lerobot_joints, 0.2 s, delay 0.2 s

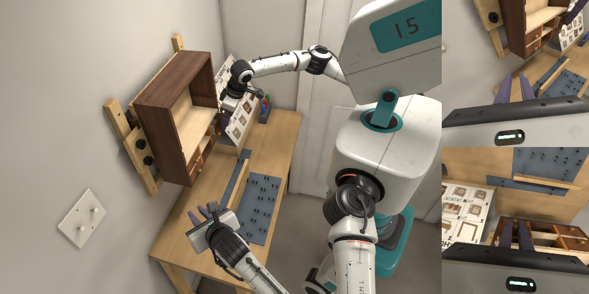R joints 104 3 -87 66 87 -86 -133, 579 48 319, 32 10 -94, -30 96 0, 15. L joints 107 120 -98 130 100 -44 -15, 416 408 309, 79 -30 -53, -35 -94 -1, 22. Torso joints 396. Base. Camera 13 678 1040, 49 -51 -70, -79 -60 -11
{"right_j1.pos": 103.9, "right_j2.pos": 2.9, "right_j3.pos": -86.5, "right_j4.pos": 66.2, "right_j5.pos": 86.7, "right_j6.pos": -85.8, "right_j7.pos": -133.1, "right_grip.pos": 11, "left_j1.pos": 107.3, "left_j2.pos": 120.3, "left_j3.pos": -98.1, "left_j4.pos": 130.3, "left_j5.pos": 100.3, "left_j6.pos": -44.0, "left_j7.pos": -14.8, "left_grip.pos": 17, "t1.pos": 396.0, "forward.pos": 0.0, "left.pos": 0.0, "turn_left.pos": 0.0}

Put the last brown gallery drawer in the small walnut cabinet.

{"right_j1.pos": 103.4, "right_j2.pos": -0.7, "right_j3.pos": -86.4, "right_j4.pos": 58.3, "right_j5.pos": 86.0, "right_j6.pos": -85.0, "right_j7.pos": -137.6, "right_grip.pos": 0, "left_j1.pos": 107.4, "left_j2.pos": 120.3, "left_j3.pos": -98.1, "left_j4.pos": 130.3, "left_j5.pos": 100.4, "left_j6.pos": -44.0, "left_j7.pos": -14.9, "left_grip.pos": 17, "t1.pos": 396.0, "forward.pos": 0.1, "left.pos": 0.0, "turn_left.pos": 0.0}
